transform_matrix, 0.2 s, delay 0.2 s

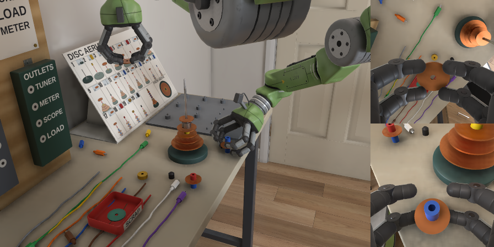R 524 -138 20, 10 82 -56, 99 -13 0, 32, tips 18 -24 130, 18 24 131, -18 24 131, -18 -24 131. L 655 55 280, 0 0 -100, -56 -83 0, 18, tips 18 18 131, 18 -15 131, -18 -14 131, -18 15 130. Base. Camera -74 488 520, 69 -57 -44, -65 -76 -4
right matrix: 0.073 0.992 0.104 0.524 0.558 -0.127 0.820 -0.138 0.827 -0.002 -0.562 0.020; gripper: 0.032; thumb: 0.018 -0.024 0.130; index: 0.018 0.024 0.131; middle: -0.018 0.024 0.131; ring: -0.018 -0.024 0.131
left matrix: 0.826 -0.563 -0.001 0.655 -0.563 -0.826 -0.003 0.055 0.001 0.003 -1.000 0.280; gripper: 0.018; thumb: 0.018 0.018 0.131; index: 0.018 -0.015 0.131; middle: -0.018 -0.014 0.131; ring: -0.018 0.015 0.130
base: 0.000 0.000 0.000

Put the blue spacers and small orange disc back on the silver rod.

right matrix: 0.073 0.992 0.105 0.524 0.556 -0.128 0.821 -0.138 0.828 -0.002 -0.561 0.020; gripper: 0.021; thumb: 0.018 -0.018 0.130; index: 0.018 0.019 0.131; middle: -0.018 0.019 0.131; ring: -0.018 -0.019 0.131
left matrix: 0.826 -0.563 0.000 0.655 -0.563 -0.826 -0.003 0.055 0.001 0.003 -1.000 0.280; gripper: 0.003; thumb: 0.018 0.015 0.129; index: 0.018 -0.009 0.129; middle: -0.018 -0.009 0.128; ring: -0.018 0.010 0.128
